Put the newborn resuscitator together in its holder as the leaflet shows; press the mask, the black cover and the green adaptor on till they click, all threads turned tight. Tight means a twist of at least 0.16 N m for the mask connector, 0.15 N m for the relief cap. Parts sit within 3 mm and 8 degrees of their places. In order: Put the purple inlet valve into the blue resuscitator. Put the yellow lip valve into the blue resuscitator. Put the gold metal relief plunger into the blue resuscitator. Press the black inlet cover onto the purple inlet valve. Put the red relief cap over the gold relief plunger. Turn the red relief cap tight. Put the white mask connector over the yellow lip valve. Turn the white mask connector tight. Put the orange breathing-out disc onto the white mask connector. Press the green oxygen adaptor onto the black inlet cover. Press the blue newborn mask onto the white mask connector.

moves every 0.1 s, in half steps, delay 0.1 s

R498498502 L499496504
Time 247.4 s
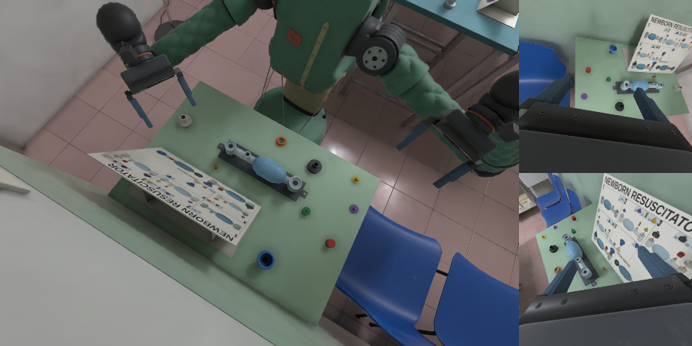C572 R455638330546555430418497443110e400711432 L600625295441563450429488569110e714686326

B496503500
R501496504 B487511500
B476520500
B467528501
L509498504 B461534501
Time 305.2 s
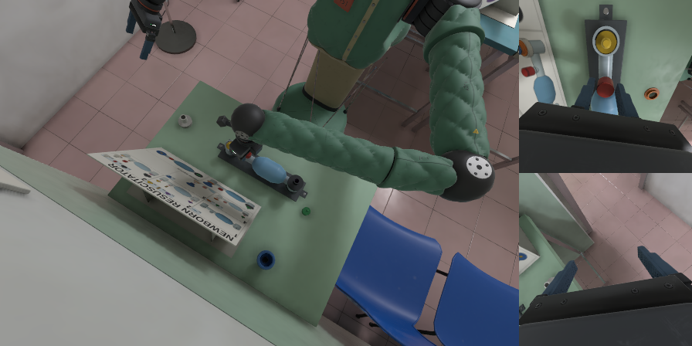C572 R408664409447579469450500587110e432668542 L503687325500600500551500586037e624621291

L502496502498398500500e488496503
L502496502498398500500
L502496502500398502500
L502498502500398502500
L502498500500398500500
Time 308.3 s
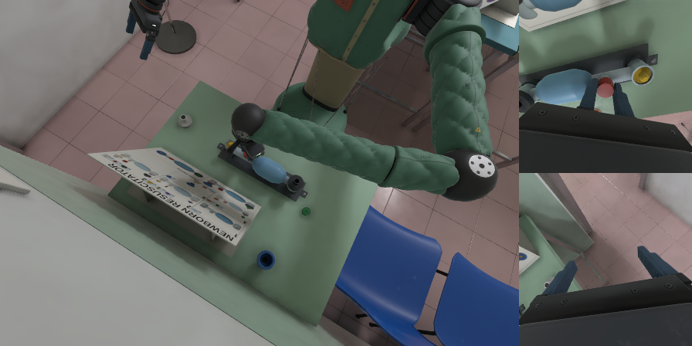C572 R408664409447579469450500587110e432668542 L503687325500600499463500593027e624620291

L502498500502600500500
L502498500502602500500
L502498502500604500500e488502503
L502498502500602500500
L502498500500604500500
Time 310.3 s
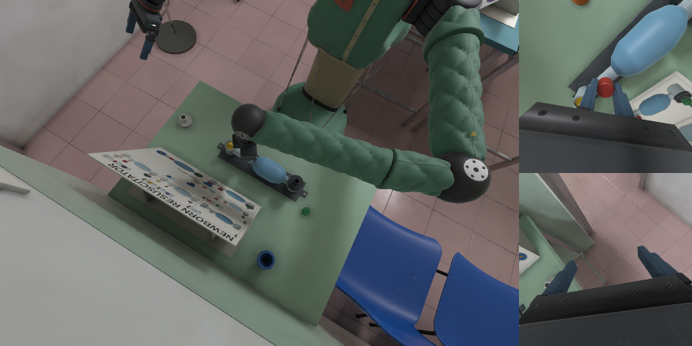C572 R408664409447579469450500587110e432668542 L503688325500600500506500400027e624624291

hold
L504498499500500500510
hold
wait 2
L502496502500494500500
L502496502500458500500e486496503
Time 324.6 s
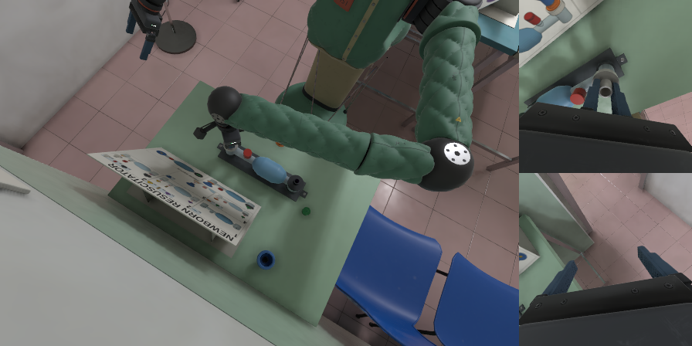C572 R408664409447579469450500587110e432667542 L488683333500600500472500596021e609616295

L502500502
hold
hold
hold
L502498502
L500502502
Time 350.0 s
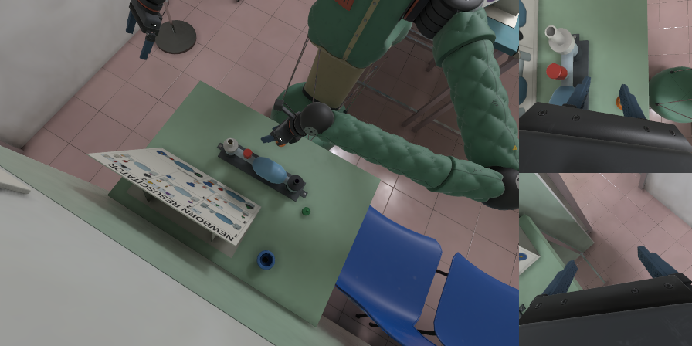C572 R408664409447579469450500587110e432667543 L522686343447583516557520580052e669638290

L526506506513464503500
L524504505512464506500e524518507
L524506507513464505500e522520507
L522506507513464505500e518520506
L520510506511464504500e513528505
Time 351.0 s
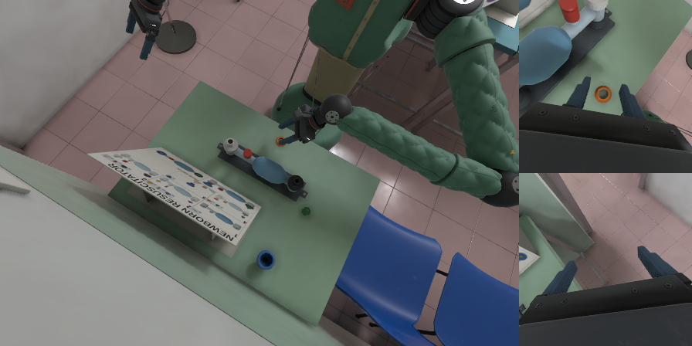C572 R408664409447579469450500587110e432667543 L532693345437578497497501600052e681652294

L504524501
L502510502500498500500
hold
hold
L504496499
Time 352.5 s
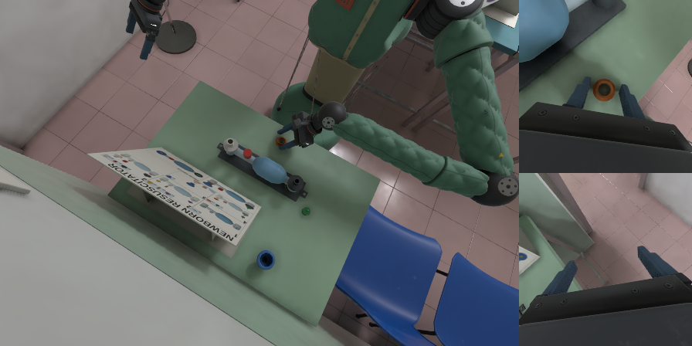C572 R408664409447579469450500587110e432667543 L532703346437577496493500600040e681658295

L502498502500500500460
hold
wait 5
L500498500
hold
hold
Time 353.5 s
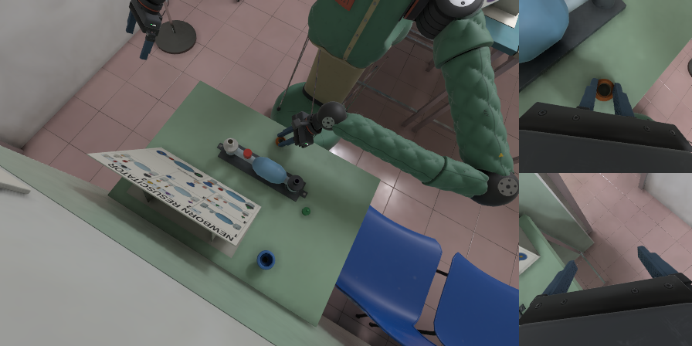C572 R408664409447579469450500587110e432667542 L532703346437578496493500600028e681658295

hold
L502482500
L498464498
L480448494500494500500
L457438489500486500500e437480484
L432438483500482500500e414480481
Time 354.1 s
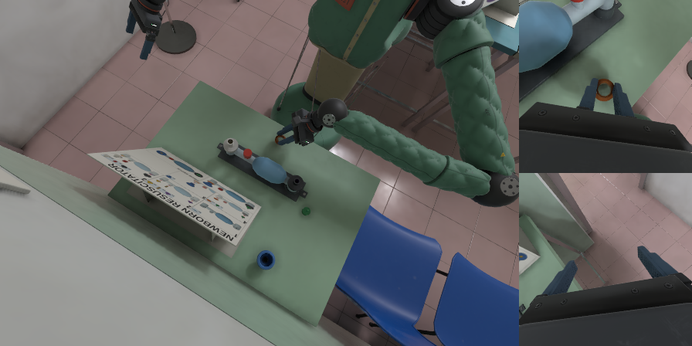C572 R408664409447579469450500587110e432667543 L527693344437577493488500599028e674654293

L419440477498478500500e398480482
L414440474498476500500e391484488
L412438475498474502500e391482492
L414442474500476502500e393478498
L416440474500476500500
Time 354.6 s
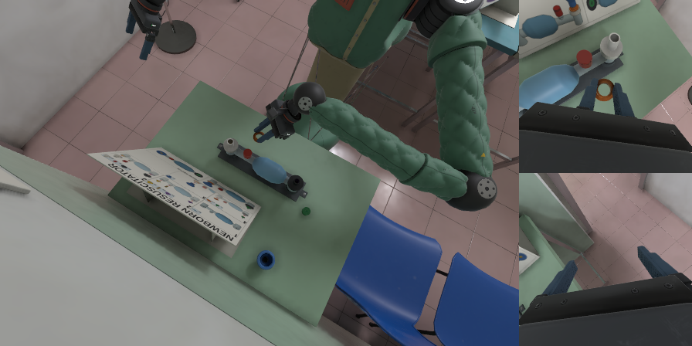C572 R408664409447579469450500587110e432667542 L505679338440577480469500595028e647648290

L425448478498478500500
L434462482498480502500
L456492486500484502500
L473518492500490500500
L489530496
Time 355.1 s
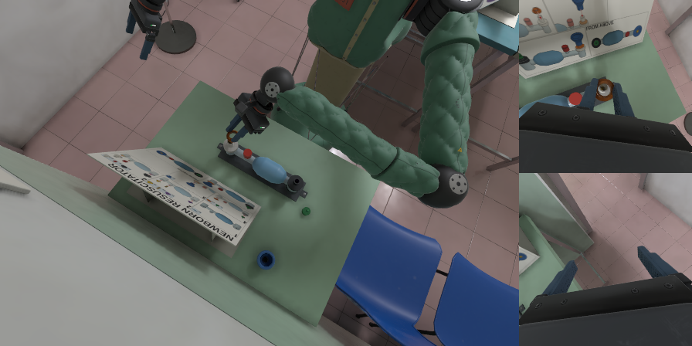C572 R408664409447579469450500587110e432667542 L487673333445578470452500588028e629646292

L500528498498498500500
L504518501e498510500
hold
hold
hold
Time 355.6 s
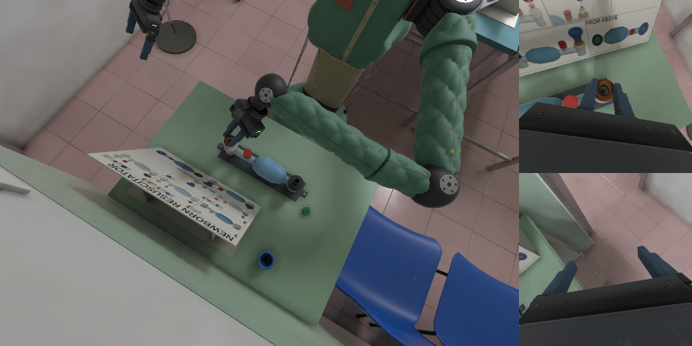C572 R408664409447579469450500587110e432668542 L487677332445577469451501587028e628647292

hold
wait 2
L502500502
L502502502
L502502502
L502502500
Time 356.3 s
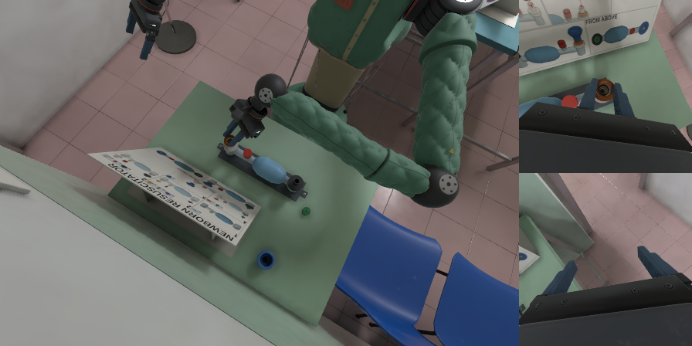C572 R408664409447579469450500587110e432668542 L487678333445577469451501587028e628648292

L502502500
L502502502
L502502502
L502506502
L504508501
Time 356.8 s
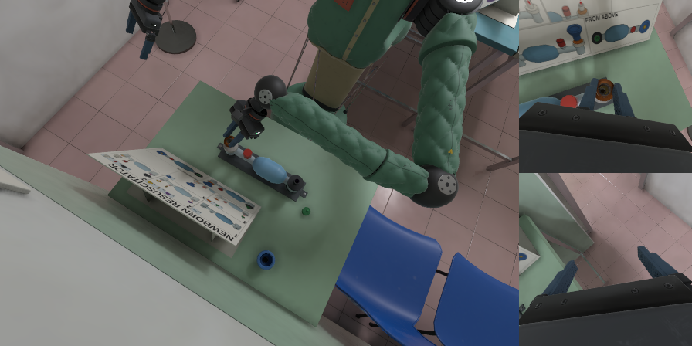C572 R408664409447579469450500587110e432668542 L486680333445577469451501587028e628649292

L504508499
L502508500
L502508502
L502508502
L502508500
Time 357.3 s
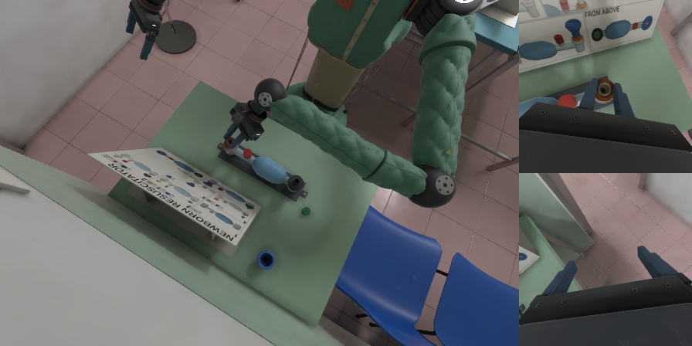C572 R408664409447579469450500587110e432668542 L487683333445577469451501587028e629651292

L504508499
L504508501
L502506502
hold
hold
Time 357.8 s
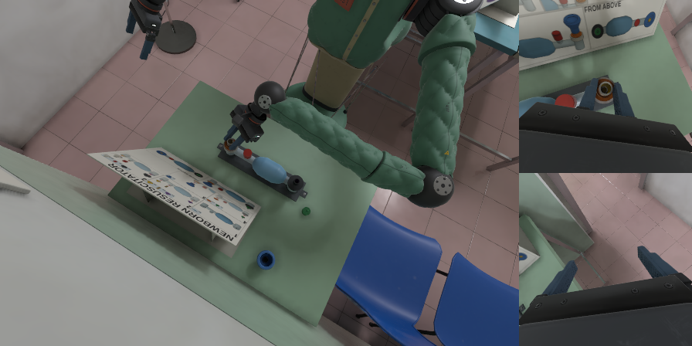C572 R408664409447579469450500587110e432668542 L487685332445577469451501587028e629652293

hold
L502498502500500502513
hold
hold
hold
L504488499
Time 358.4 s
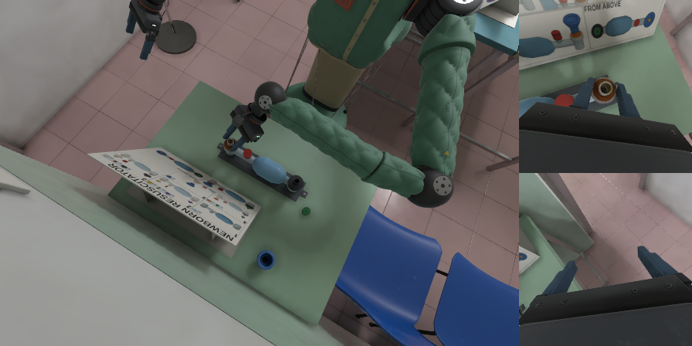C572 R408664409447579469450500587110e432668542 L487685333444577469451500587041e629653293

L504470499
L509452496500500500510e495472497
L520434487500498500500
L540436470500496500500
L561456453500494500500
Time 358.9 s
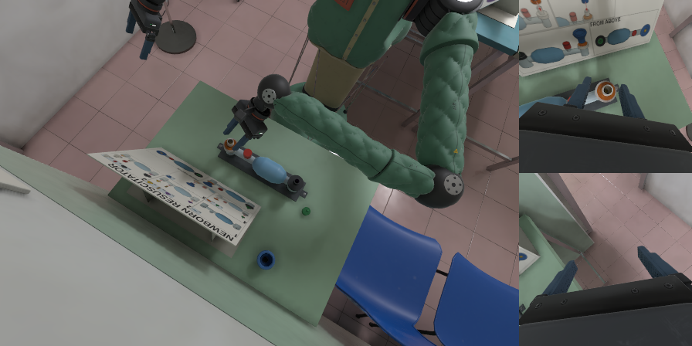C572 R408664409447579469450500587110e432667542 L493672328445577468449500586051e633645291

L576478439500494500500e580490492
L585488433500494500500e595490493
L587496433500494500500e596498499
L589498431500492500500e601498502
L587496431500492500500e598498506
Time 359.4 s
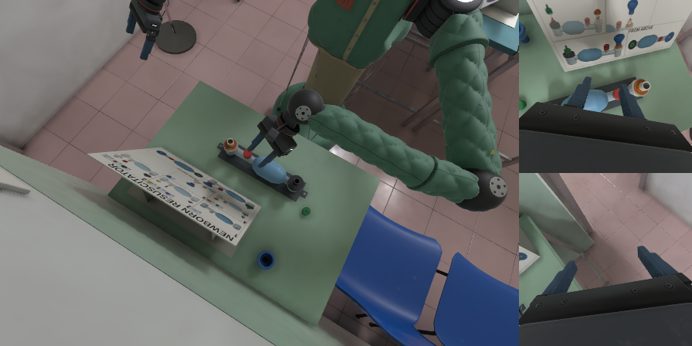C572 R408664409447579469450500587110e432667543 L513670311447577465444500583051e660643289

L585498433500494500500e597500511
L589498431500494500500e598496515
L589498431500494500500e594492517
L587502433500492500500e589496521
L585510433500492500500e583498524
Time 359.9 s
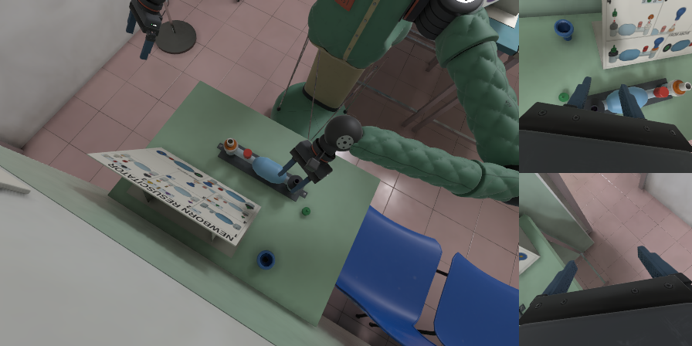C572 R408664409447579469450500587110e432668543 L536671292449577461439500580051e688641294

L580528437500492500500
L571552445500492500500
L552570459500492500500
L533582474
L516572488498498500500e510526508
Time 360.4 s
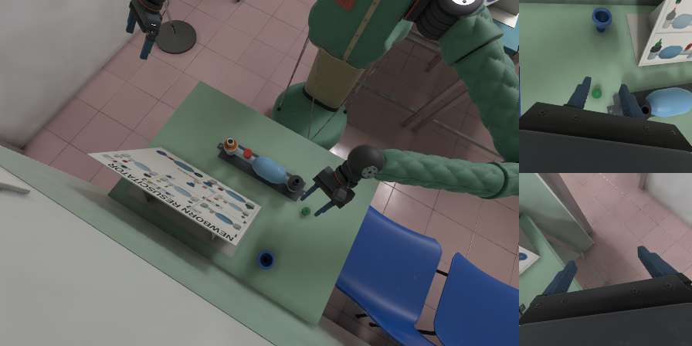C572 R408664409447579469450500587110e432668543 L552686279452577459435500576051e705646300

L507552496e498516502
L504526501
hold
L502498502
hold
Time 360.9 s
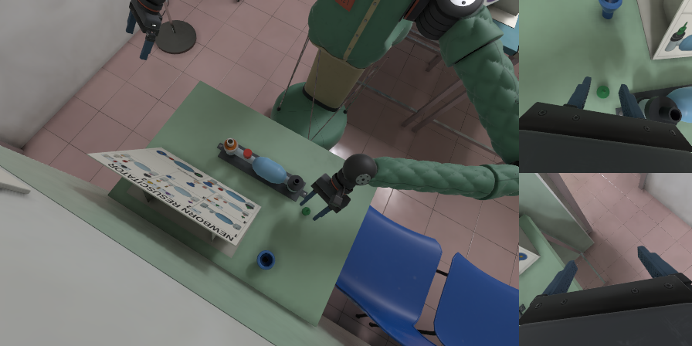C572 R408664409447579469450500587110e432667543 L553694279452577458434500575051e706648301

hold
L502510502
L502522502
L500530502
L500530500
L502530502
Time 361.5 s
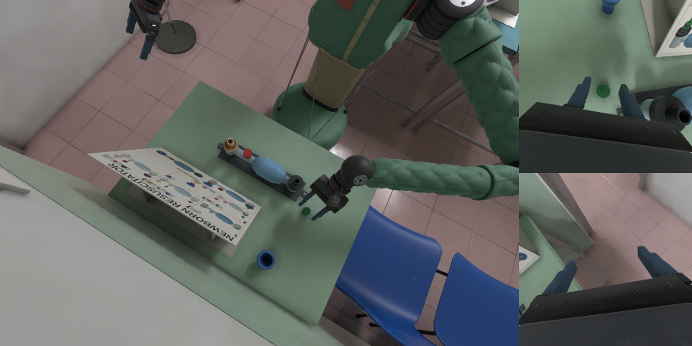C572 R408664409447579469450500587110e432668543 L553699279452577458434500575051e705650302

L504522501
hold
L502502502
L502498502500500500460
L502498500500500500460
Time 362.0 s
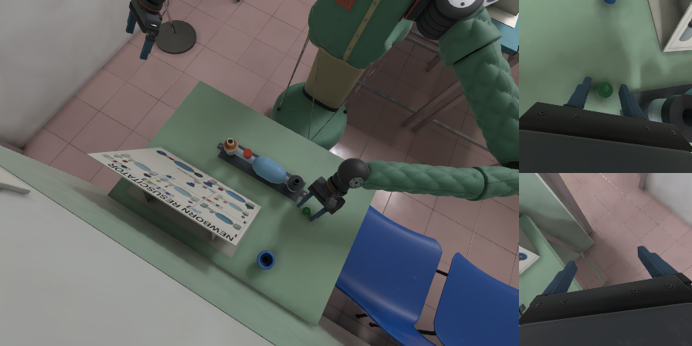C572 R408664409447579469450500587110e432668543 L553704279452577458434500575051e705652302

L502498500500500500460
L502498502500500500466
hold
hold
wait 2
L502482500
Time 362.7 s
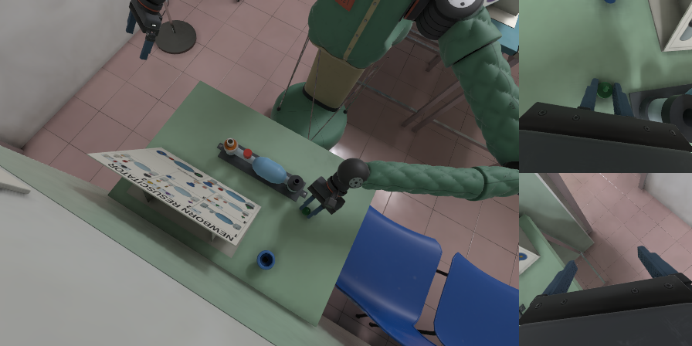C572 R408664409447579469450500587110e432668543 L553703279452577458434500575026e705652302

L500464502
L499442506500496500500e488478491
L495424513500494500500e483474488
L486414528500492500500e474478483
L477414544500492500500e458480479
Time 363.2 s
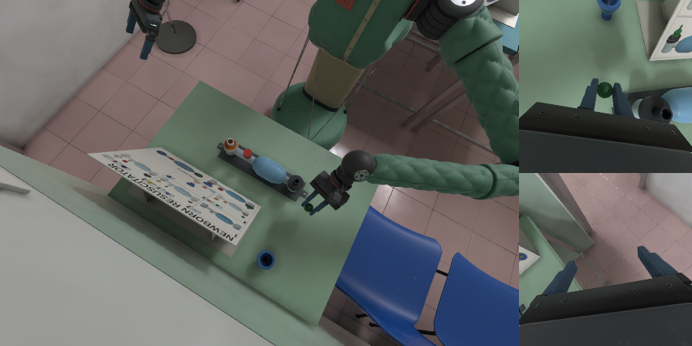C572 R408664409447579469450500587110e433667543 L551688282453577456431500573026e703646300

L472424556500492500500e443482476
L467434563500490500500
L470450558500492500500
L476470547500494500500
L485500534500494500500
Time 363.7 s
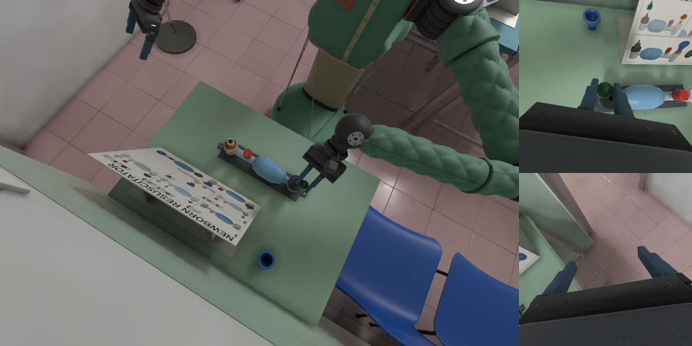C572 R408664409447579469450500587110e432668542 L543673297457577452426500567026e689643294

L491524523
L498532511
L501526504500500502500
L502516502
hold
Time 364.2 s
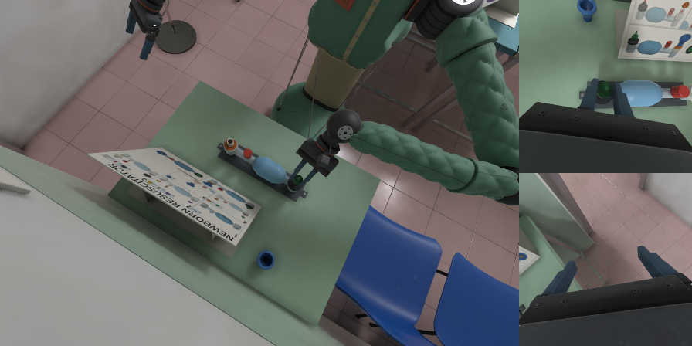C572 R408664409447579469450500587110e432668542 L541680300458577452425500566026e686647294

hold
hold
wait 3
L502498500503500497500
L500500498510500491500e480488494
L499502496515500486500
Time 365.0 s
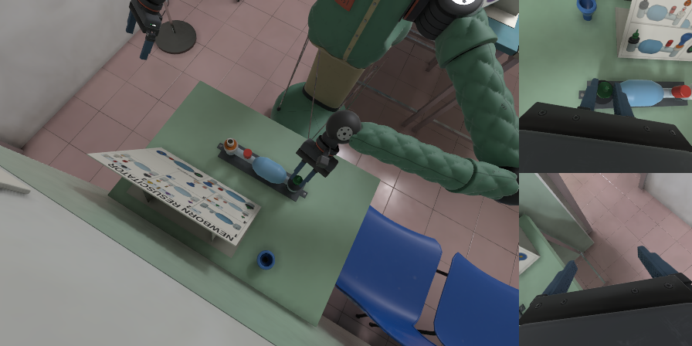C572 R408664409447579469450500587110e432667543 L541680299460579454425500566026e685646294

L500504498515500486500
L502504500512500491500
L504500501505500495500
hold
L505498505
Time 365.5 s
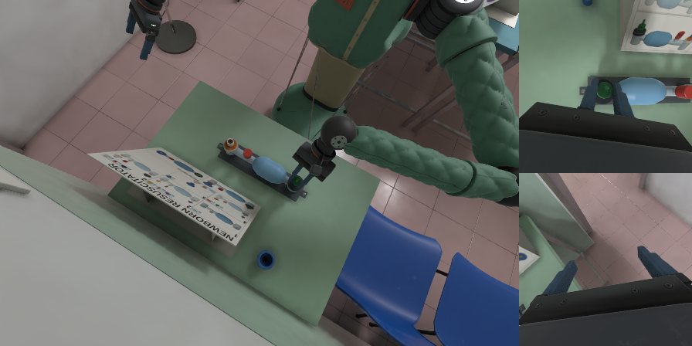C572 R408664409447579469450500587110e432667543 L541681299466586461425500566026e682644293

L505500505498500502500
L505500503495500505500
L502500500492500508500
L502500500488500511500
L502500502488500511500
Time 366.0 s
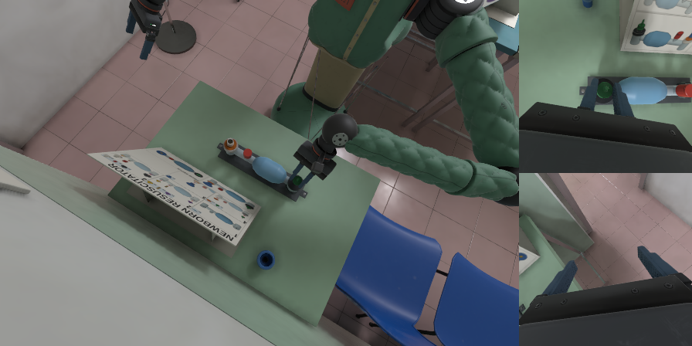C572 R408664409447579469450500587110e433667543 L541681300463583457425500566026e684646294

L502500502490500510500
L502500502492500508500
hold
hold
L502510500
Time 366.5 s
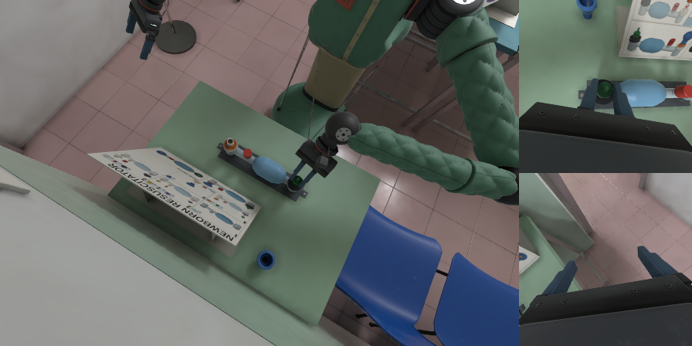C572 R408664409447579469450500587110e433667543 L541681300458577452425500566026e686648294

L502518500
L502518500
L502518500
L502514500
L502514500
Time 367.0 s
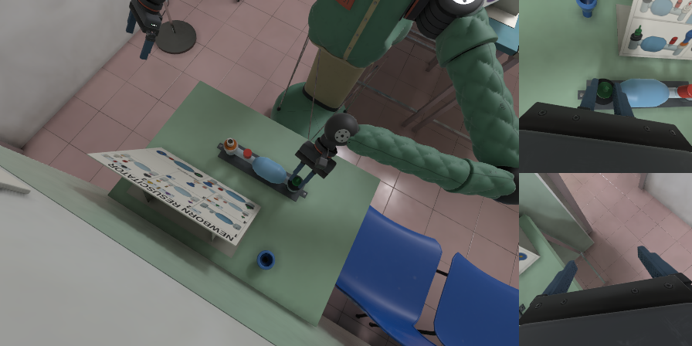C572 R408664409447579469450500587110e432667542 L541683300457576451425500566026e687649295

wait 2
L502510500
L502506500
L502504500
L502500500
hold
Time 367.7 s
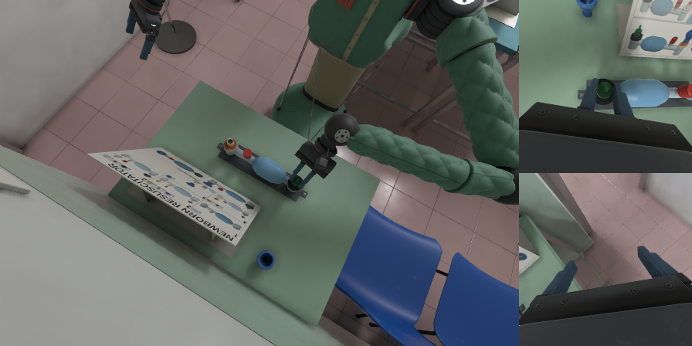C572 R408664409447579469450500587110e432668542 L541683300457576452425500566026e686649295

hold
L502500502500500500513
hold
hold
hold
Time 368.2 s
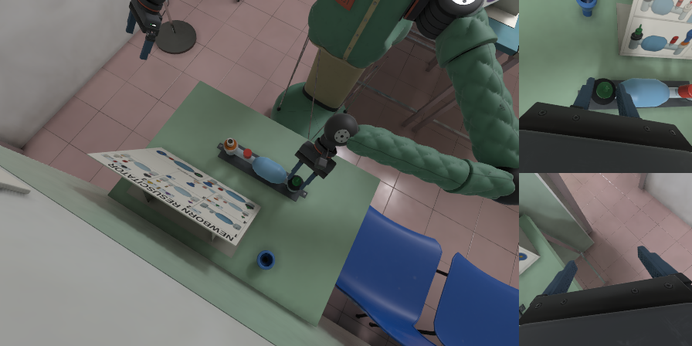C572 R408664409447579469450500587110e432667543 L541684300458577452425500566039e686649295

L502490502e495494497
L502474502e493484495
L502456500
L501440496
L497446486500500500540
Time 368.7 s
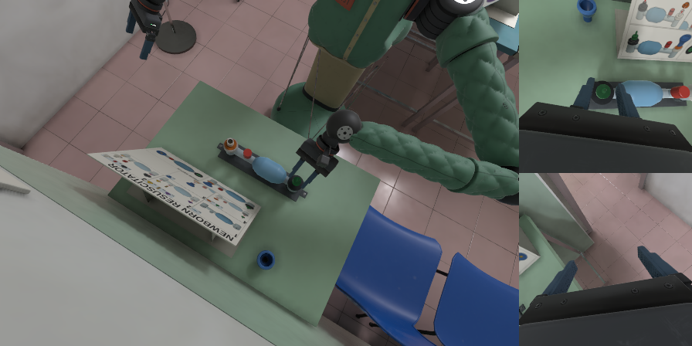C572 R408664409447579469450500587110e433667543 L541676299458577452425500566039e686645294

L491464469500498500540
L482490447500498500540
L475506426498496502537e476500495
L470516413
L467516409498496502500
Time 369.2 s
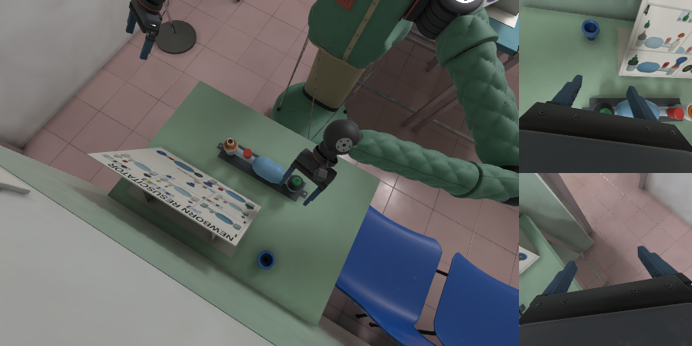C572 R408664409447579469450500587110e432668542 L535674284458576450423500564080e682643293

L466516405497496503500
L466518407497496503500e462510494
L468518405497494503500
L466516405
L466520405496496501500
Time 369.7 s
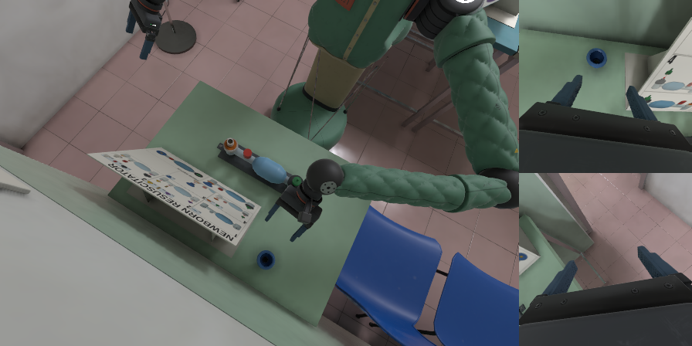C572 R408664409447579469450500587110e433667543 L524680255460575447421500561080e673646291

L466518407497494503500e447510494
L472524422
L482536447
L491542469498498500500
L499536486
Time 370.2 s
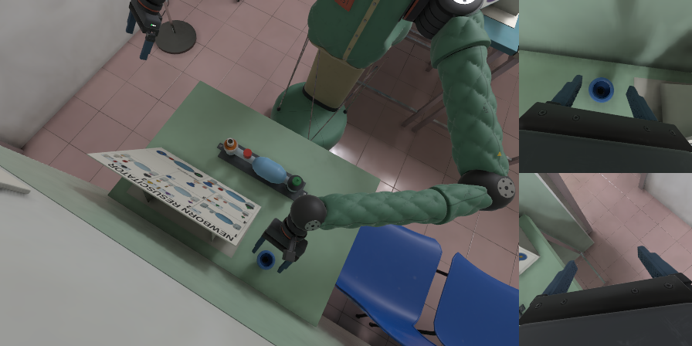C572 R408664409447579469450500587110e432667543 L518688240461574445419500558080e665649291

L502522498
hold
hold
hold
L502510502
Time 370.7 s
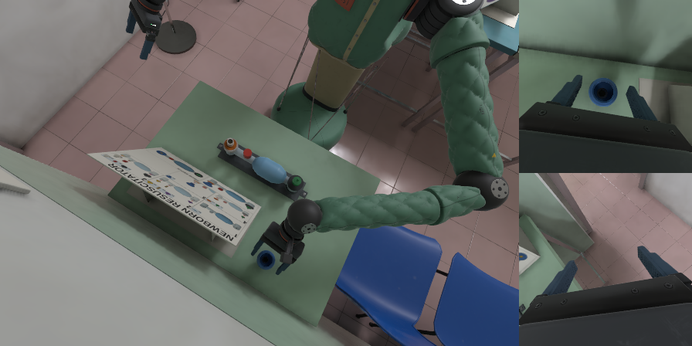C572 R408664409447579469450500587110e432667543 L518691239461574445419500558080e664651291

L502524502
L502530502
L502524502
L502512502
hold
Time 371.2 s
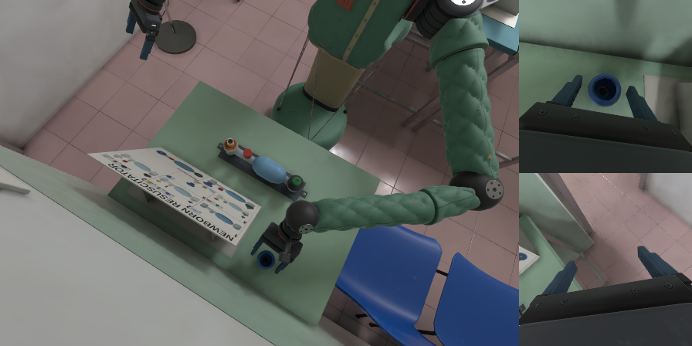C572 R408664409447579469450500587110e432667543 L518698239461574445419500558080e664654292

hold
L502498502500500500460
L502498502500500500460
L502498500500500502460
L502496500500500502460
L502496502500500500490
